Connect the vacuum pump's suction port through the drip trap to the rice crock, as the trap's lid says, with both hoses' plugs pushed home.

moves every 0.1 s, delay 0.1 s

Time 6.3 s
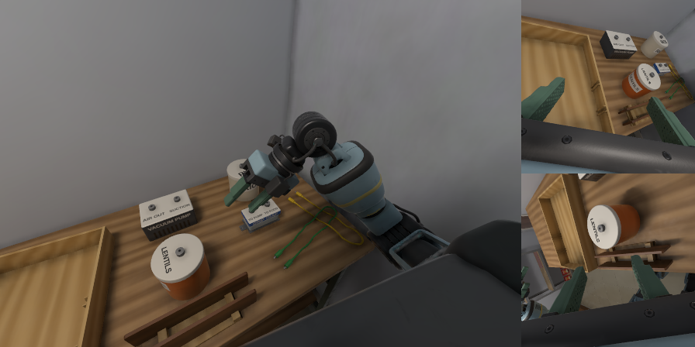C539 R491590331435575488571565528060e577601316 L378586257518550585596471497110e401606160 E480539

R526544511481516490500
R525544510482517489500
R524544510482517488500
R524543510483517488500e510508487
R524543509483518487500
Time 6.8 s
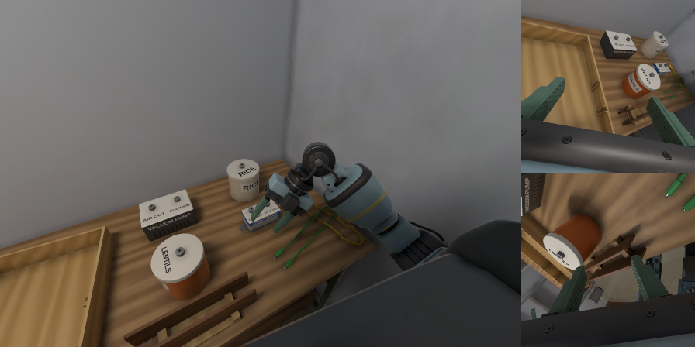C539 R505614337445581479584552482060e589606308 L377586257518550585596471497110e401606160 E480539

R522543508483519487500
R521542508484519486500
R519540507485518486500
R515536506487517486500
R510530504489515488500
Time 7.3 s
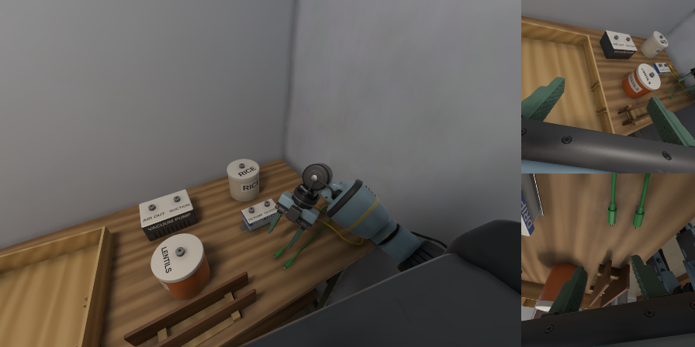C539 R517637341457585470579519441060e592609303 L377586257518550585596471497110e401606160 E480539

R506522502491512490500
R504514501494509493500
R501508500497505496500
R500504500499502498500
hold
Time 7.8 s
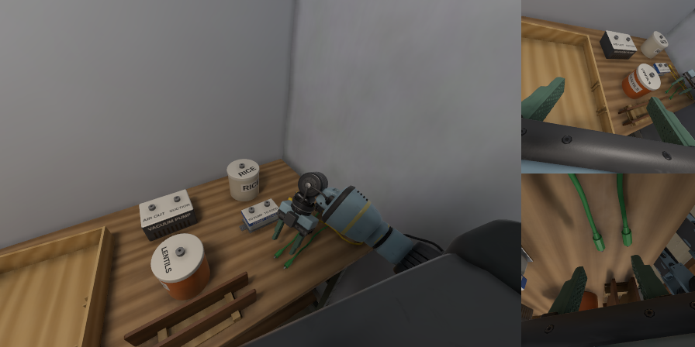C539 R519646342463586466568500427060e590611303 L377586257518550585596471497110e401606160 E480539

hold
R499504501500500500466
R498509501
R496514502
R496517502501501501500
R496518502
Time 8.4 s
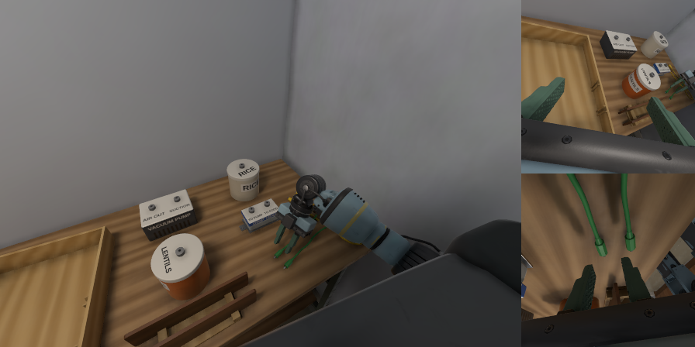C539 R518650343464587466568500427028e588611303 L377586257518550585596471497110e401606160 E480539

R497517502e493506496
R497514501
R498511499500500500474
R500506499
R500502500
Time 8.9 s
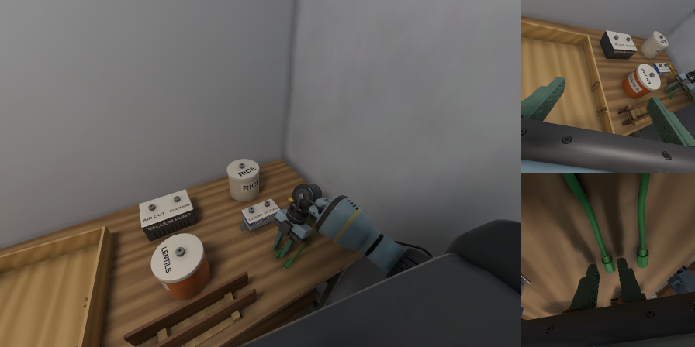C539 R517659343463586466567501426019e586614301 L377586257518550585596471497110e401606160 E480539

hold
hold
hold
R500494500
R500484501
R498467503504499502500
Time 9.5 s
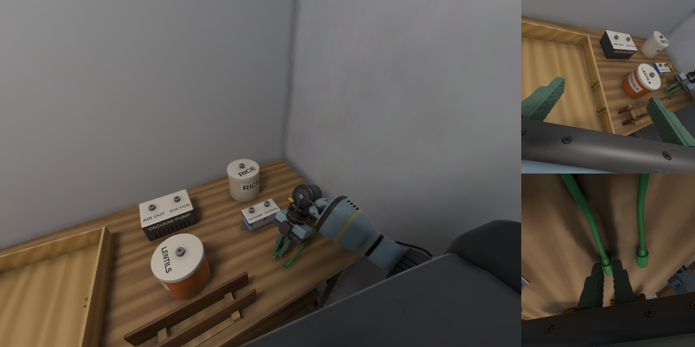C539 R517657343463586466567500426013e586614301 L377586257518550584596471497110e401606160 E480539

R497454503508497505500
R495447504513494507500
R494445506516493508500
R492444507519492509500e507491507
R492444508520492509500e505491507
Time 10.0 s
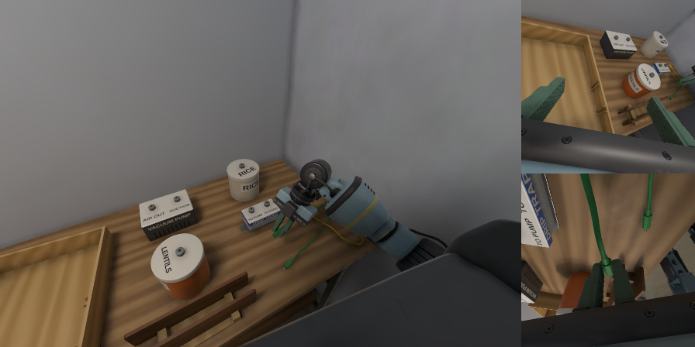C539 R514627346454588486573528437013e592608305 L377586257518550585596471497110e401606160 E480539

R492445507520492508500e503488510
R493444508521492506500e502485512
R493446508522492505500e499485514
R492445508522493505500
R492444508521493504500
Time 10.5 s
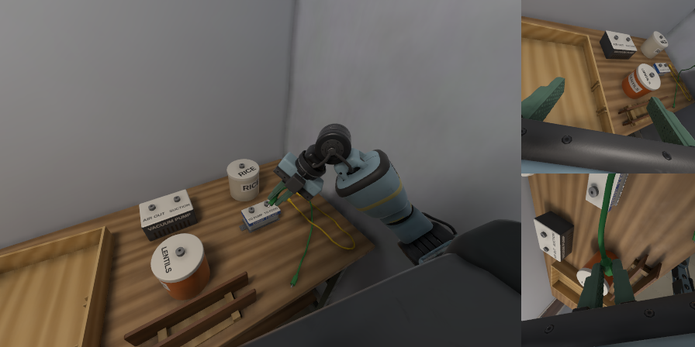C539 R510600350446583510575554463013e592602310 L377586257518550585596471497110e401606160 E480539

R493443508521493502500
R494443507521494501500
R494443507520495501500
R494441506519495500500e495464520
R494441506518496499500e497459520
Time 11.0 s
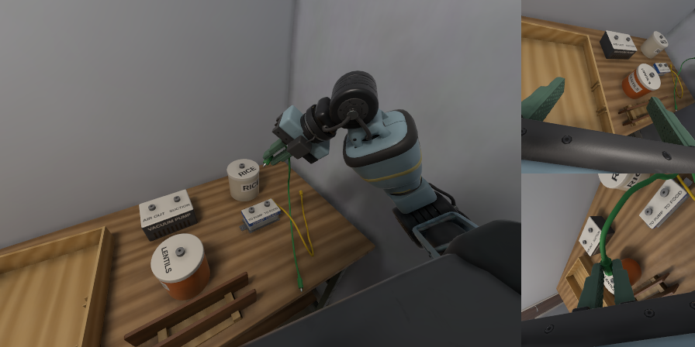C539 R507568353441573534576565495013e589589321 L377586257518550585596471497110e401606160 E480539

R496440505517497499500e493459518
R496441504516497499500e496455515
R497441503514497499500e496454512
R498445503512498499500e492459509
R498454502509499499500e496462505
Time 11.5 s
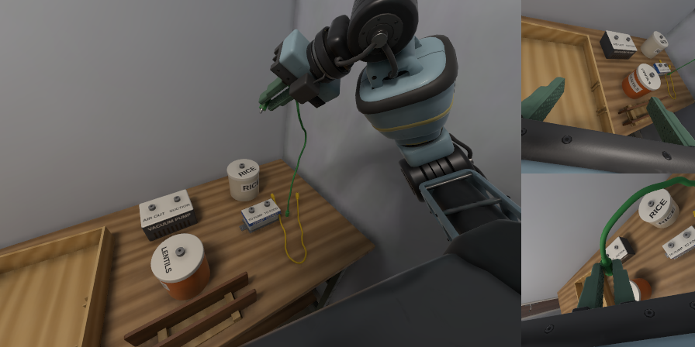C539 R505536355440562551577561518013e586565330 L377586257518550585596471497110e401606160 E480539

R499464501506499499500e500467502
R500476501504499500500
R500486501502500500500
R500493500
R500497500
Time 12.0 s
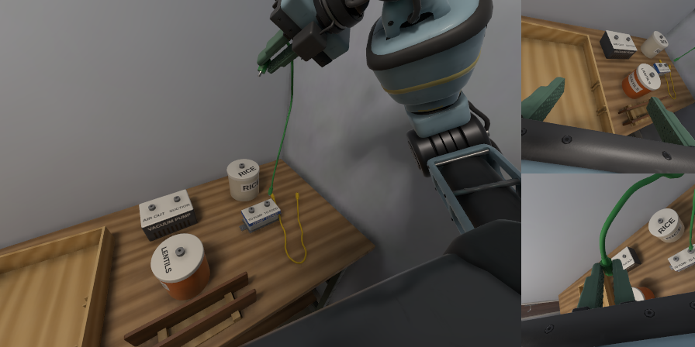C539 R504521356440558555578558524013e584551331 L377586257518550585596471497110e401606160 E480539

R500500500501500500500
hold
hold
hold
hold
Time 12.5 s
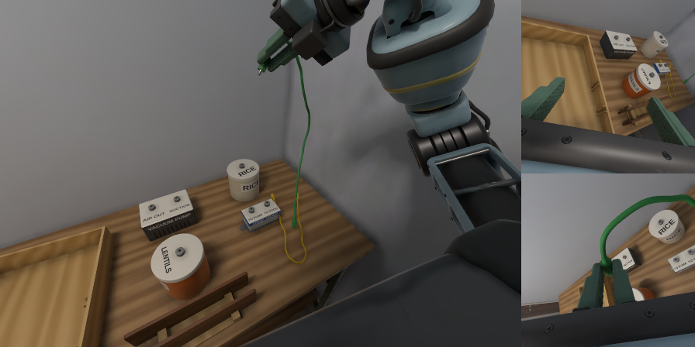C539 R504521356440557556578558525013e584550331 L377586257518550585596471497110e401606160 E480539

hold
hold
hold
hold
hold
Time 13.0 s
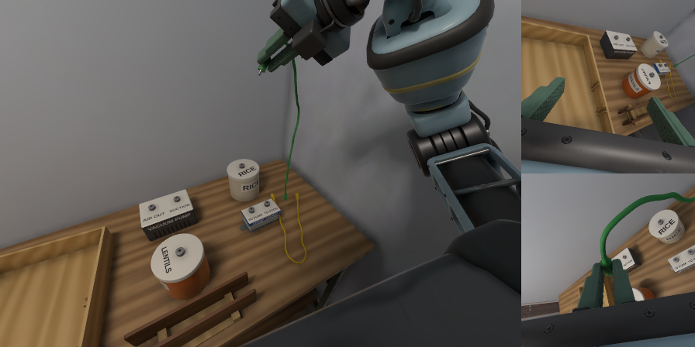C539 R504521356440557556578558525013e584550331 L377586257518550585596471497110e401606160 E480539

hold
hold
hold
hold
hold
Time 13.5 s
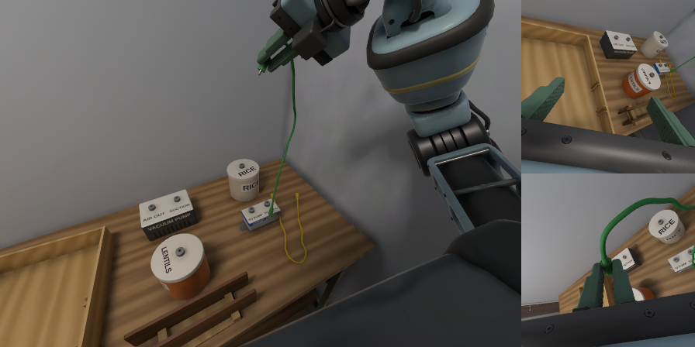C539 R504521356440557556578558525013e584550331 L377586257518550585596471497110e401606160 E480539

hold
hold
hold
hold
hold
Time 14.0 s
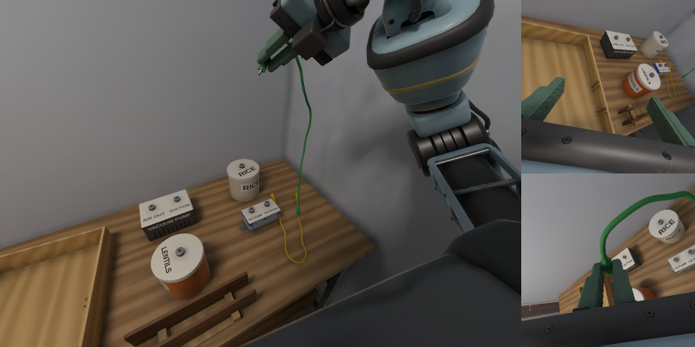C539 R504521356440557556578558525013e584550331 L377586257518550585596471497110e401606160 E480539

hold
hold
hold
hold
hold
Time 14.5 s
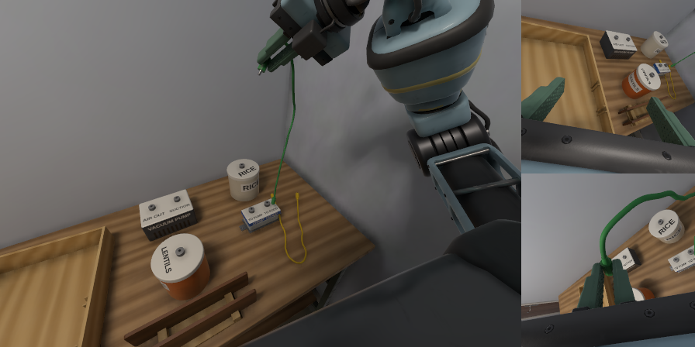C539 R504521356440557556578558525013e584550331 L377586257518550585596471497110e401606160 E480539

hold
hold
hold
hold
hold
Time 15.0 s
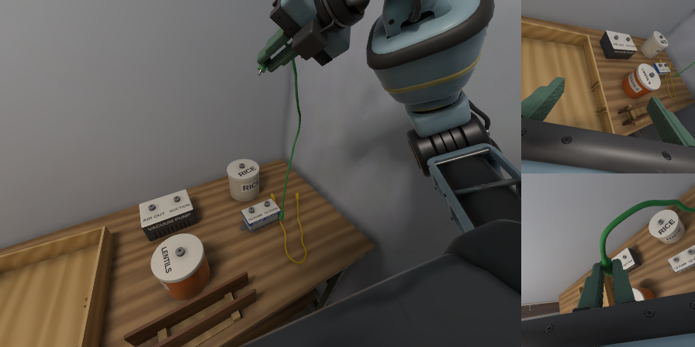C539 R504521356440557556578558525013e584550331 L377586257518550585596471497110e401606160 E480539

hold
hold
hold
hold
hold
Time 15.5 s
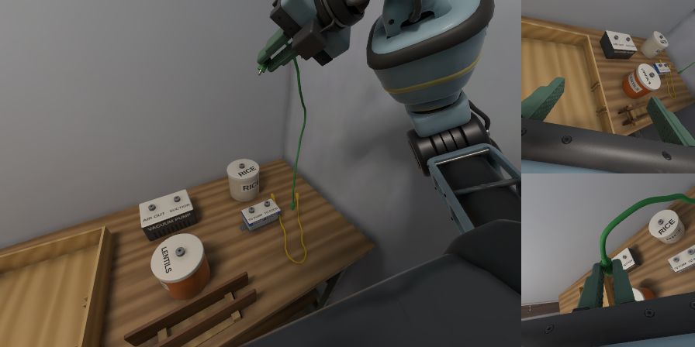C539 R504521356440557556578558525013e584550331 L377586257518550585596471497110e401606160 E480539

hold
hold
hold
hold
hold
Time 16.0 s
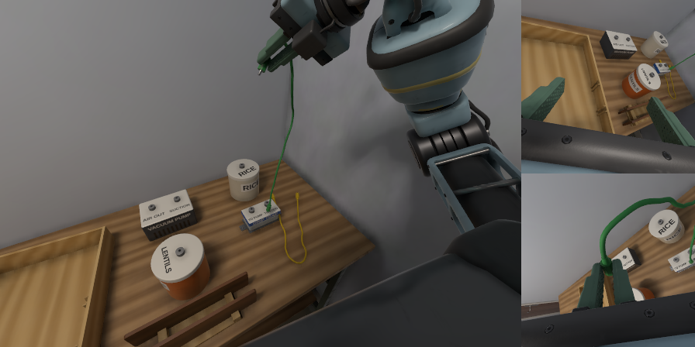C539 R504521356440557556578558525013e584550331 L377586257518550585596471497110e401606160 E480539

hold
hold
hold
hold
hold
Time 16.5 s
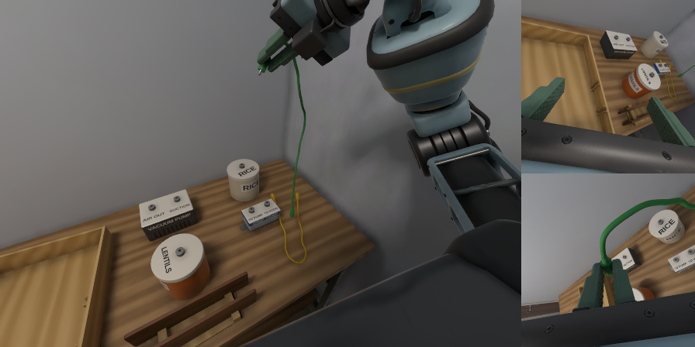C539 R504521356440557556578558525013e584550331 L377586257518550585596471497110e401606160 E480539

hold
hold
hold
hold
hold
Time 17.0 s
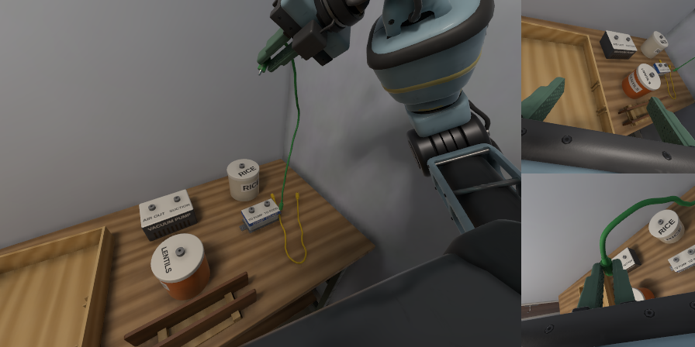C539 R504521356440557556578558525013e584550331 L377586257518550585596471497110e401606160 E480539

hold
hold
hold
hold
hold
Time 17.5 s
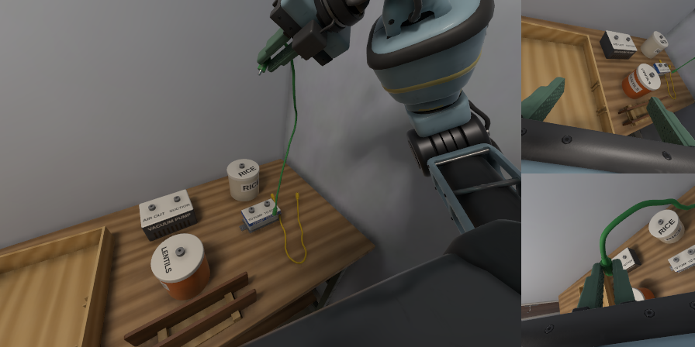C539 R504521356440557556578558525013e584550331 L377586257518550585596471497110e401606160 E480539

hold
hold
hold
hold
hold
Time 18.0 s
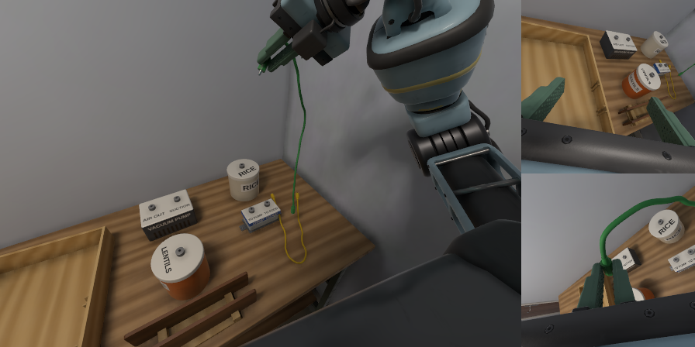C539 R504521356440557556578558525013e584550331 L377586257518550585596471497110e401606160 E480539

hold
hold
hold
hold
hold
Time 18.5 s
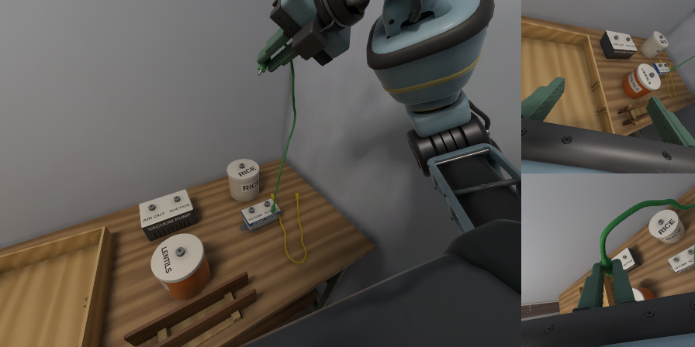C539 R504521356440557556578558525013e584550331 L377586257518550585596471497110e401606160 E480539

hold
hold
hold
hold
hold
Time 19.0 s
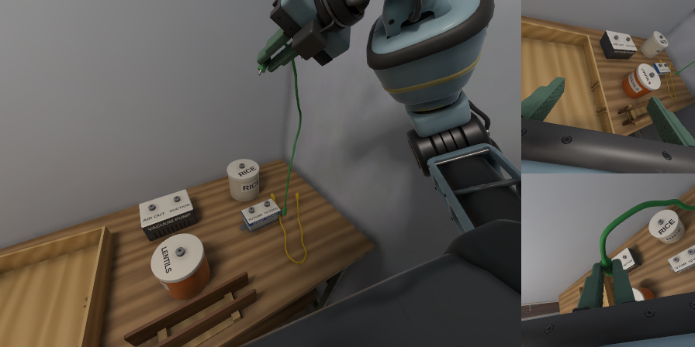C539 R504521356440557556578558525013e584550331 L377586257518550585596471497110e401606160 E480539

hold
hold
hold
hold
hold
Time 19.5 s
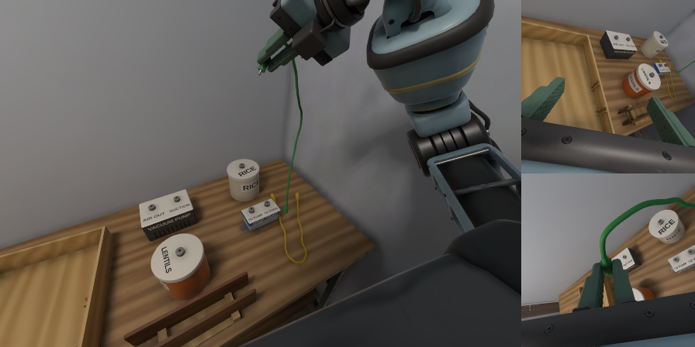C539 R504521356440557556578558525013e584550331 L377586257518550585596471497110e401606160 E480539

hold
hold
hold
hold
hold
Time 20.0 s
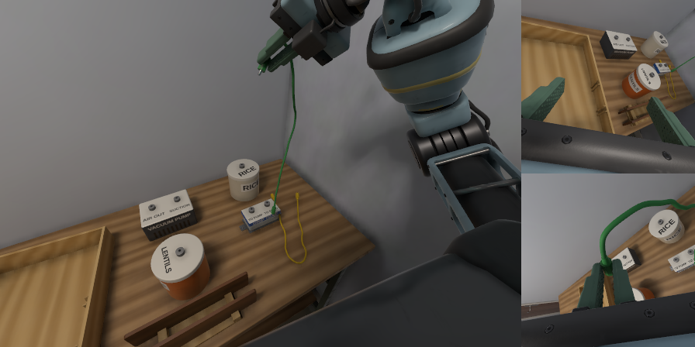C539 R504521356440557556578558525013e584550331 L377586257518550585596471497110e401606160 E480539

hold
hold
hold
hold
hold
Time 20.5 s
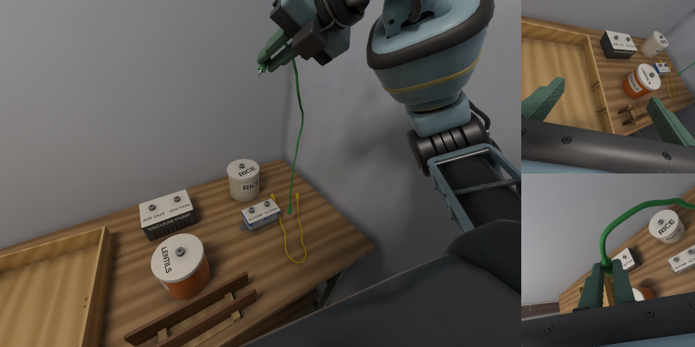C539 R504521356440557556578558525013e584550331 L377586257518550585596471497110e401606160 E480539

hold
hold
hold
hold
hold
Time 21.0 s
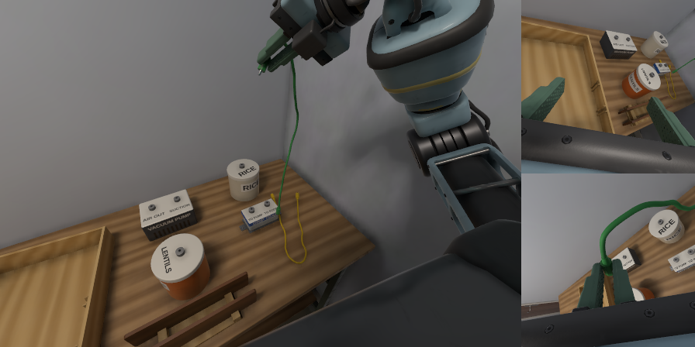C539 R504521356440557556578558525013e584550331 L377586257518550585596471497110e401606160 E480539

hold
hold
hold
hold
hold
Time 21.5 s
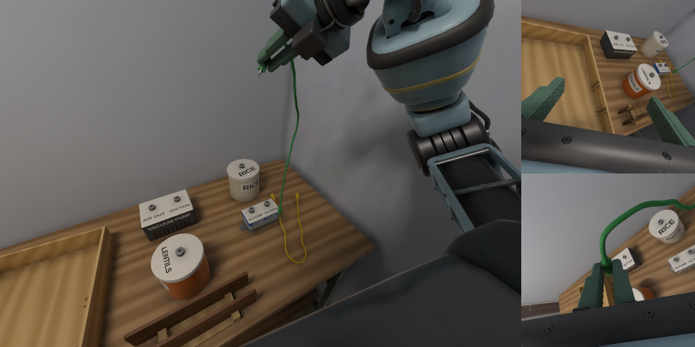C539 R504521356440557556578558525013e584550331 L377586257518550585596471497110e401606160 E480539

hold
hold
hold
hold
hold
